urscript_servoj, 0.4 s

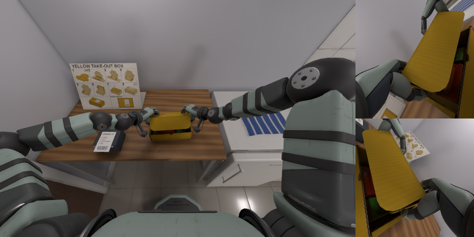R joints 129 12 15 111 -21 21 -46, 545 -49 125, 23 23 -95, 74 60 32, 53, tips 12 7 104, 17 75 105, 3 70 105, -10 69 102. L joints 96 58 72 119 24 25 -75, 529 132 121, 27 -18 -95, -82 48 -32, 54, tips 11 -9 104, 17 -78 105, 3 -74 105, -10 -72 102. Torso joints 758. Base. Head 0 52. Camera 129 1 635, 62 0 -78, 0 -100 0
servoj([2.2479, 0.2085, 0.2557, 1.9287, -0.3605, 0.3601, -0.8024]) # right
rq_move(87) # right
set_thumb([0.012, 0.007, 0.104]) # right
set_index([0.017, 0.075, 0.105]) # right
set_middle([0.003, 0.070, 0.105]) # right
set_ring([-0.010, 0.069, 0.102]) # right
servoj([1.6721, 1.0056, 1.2631, 2.0733, 0.4148, 0.4419, -1.3005]) # left
rq_move(84) # left
set_thumb([0.011, -0.009, 0.104]) # left
set_index([0.017, -0.078, 0.105]) # left
set_middle([0.003, -0.074, 0.105]) # left
set_ring([-0.010, -0.072, 0.102]) # left
set_torso([0.758])
set_base([0.000, 0.000, 0.0000])
set_head([-0.0008, 0.9001])

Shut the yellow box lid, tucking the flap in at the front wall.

servoj([2.4672, 0.1789, 0.2831, 1.9822, -0.2073, 0.2623, -0.5795]) # right
rq_move(73) # right
set_thumb([0.012, 0.003, 0.104]) # right
set_middle([0.003, 0.074, 0.105]) # right
set_ring([-0.010, 0.074, 0.102]) # right
servoj([1.6627, 1.0052, 1.2566, 2.0750, 0.4020, 0.4551, -1.3105]) # left
rq_move(82) # left
set_thumb([0.012, -0.008, 0.105]) # left
set_index([0.017, -0.077, 0.105]) # left
set_ring([-0.010, -0.073, 0.102]) # left
set_base([0.000, 0.000, -0.0001])
set_head([-0.0018, 0.8971])
